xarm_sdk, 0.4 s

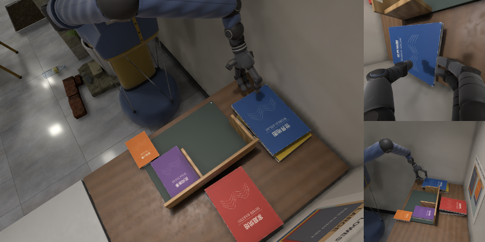R 804 296 111, 62 -3 -79, -79 4 -62, 56, tips 0 -40 176, 15 39 178, -15 39 178. Base. Camera 1158 -208 992, -41 16 -90, 55 83 -10
arm.set_servo_cartesian([804.5, 295.9, 111.1, -141.9, 0.3, -92.9])
arm.set_gripper_position(311)
arm.move_thumb(0.0, -39.7, 176.4)
arm.move_index(15.2, 38.6, 177.6)
arm.move_middle(-15.2, 38.6, 177.9)
base.move(0.0, 0.0, 0.0)

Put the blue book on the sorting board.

arm.set_servo_cartesian([809.8, 293.1, 61.0, -141.9, 0.4, -92.9])
arm.set_gripper_position(313)
arm.move_thumb(0.0, -39.9, 176.4)
arm.move_index(15.2, 38.8, 177.7)
arm.move_middle(-15.2, 38.8, 177.9)
base.move(-0.1, 0.1, 0.0)
